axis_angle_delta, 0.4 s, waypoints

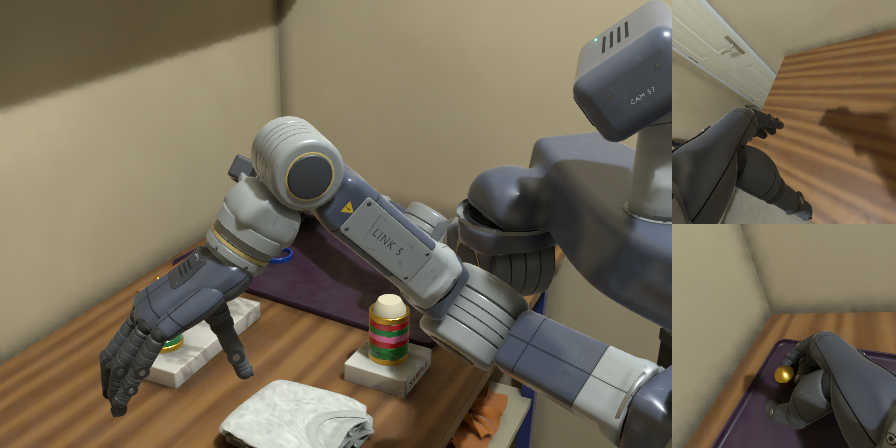R 193 -986 19, 55 -53 -64, -69 -72 0, 31, tips 16 16 124, 16 80 125, 6 43 73, -10 40 65, -21 39 58. L 513 -39 273, 0 0 -100, -100 0 0, 96, tips 15 12 123, 21 -106 124, 4 -106 125, -13 -107 122, -28 -104 102. Base. Camera 571 643 721, -27 -88 -40, -95 30 -1

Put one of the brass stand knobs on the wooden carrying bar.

right position: 0.0 0.0 0.0; rotation: -0.59 -0.81 0.03 0.1; gripper: 3.3; thumb: -0.1 -0.3 0.0; index: -0.1 0.0 0.0; middle: 0.0 0.0 0.2; ring: 0.0 0.0 0.1; little: 0.0 0.0 0.1
left position: 0.0 0.0 0.0; rotation: -0.98 0.20 0.09 0.1
base: 0.0 0.0 0.0
